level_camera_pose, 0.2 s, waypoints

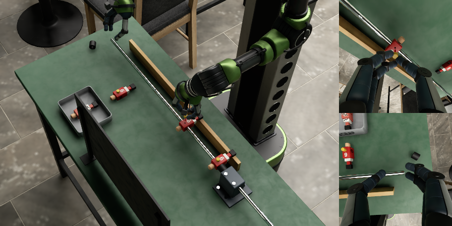R -207 1409 1363, -41 87 -28, -57 0 82, 42, tips 0 -30 145, 12 29 147, -12 29 147. L 68 1403 981, -3 100 5, -96 -4 29, 0, tips 0 9 146, 12 -12 147, -12 -2 144. Base. Camera 1530, 1 82 57, 100 -1 0
R448852591459587472443500582042t500500500i500500500m500500500 L517851495497600505404496529000t500500500i500500500m500500500 B500500500

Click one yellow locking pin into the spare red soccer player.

L517852495497600505404496529000t500495498i500513495m500501500
